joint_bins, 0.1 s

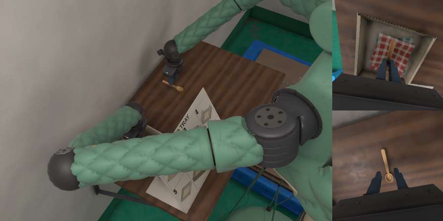R joints 78 21 -120 81 82 -55 47, 788 -59 52, 0 -1 -100, 30 -95 1, 35. L joints 74 54 -116 109 65 -57 81, 617 305 80, 0 -1 -100, 29 -96 1, 9. Torso joints 936. Base. Camera -150 799 1534, 45 -39 -81, -66 -75 -1

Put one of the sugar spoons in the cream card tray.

128 127 126 127 129 130 128 81 127 129 127 127 127 130 126 14 127 128 128 128
